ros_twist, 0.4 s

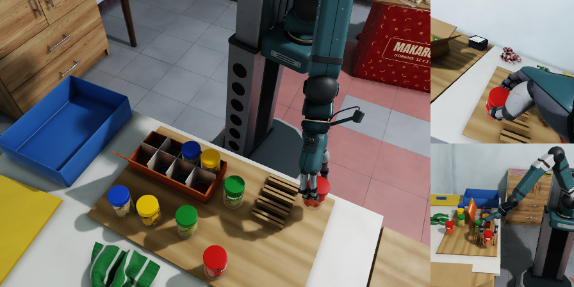R 368 -475 907, 40 -1 -92, 5 -100 3, 47, tips 15 16 124, 21 78 125, 3 78 125. Base. Camera 429 -975 1632, -37 49 -79, 79 61 0

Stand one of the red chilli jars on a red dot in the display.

twist: {linear: {x: -0.184, y: -0.047, z: 0.112}, angular: {x: 0.00, y: -0.01, z: -0.33}}
gripper: {position: 0.032}
thumb: {thumb_x: 0.000, thumb_y: 0.000, thumb_z: 0.000}
index: {index_x: 0.000, index_y: 0.000, index_z: 0.000}
middle: {middle_x: 0.000, middle_y: 0.000, middle_z: 0.000}
cmd_vel: {linear: {x: 0.000, y: 0.000}, angular: {z: 0.000}}
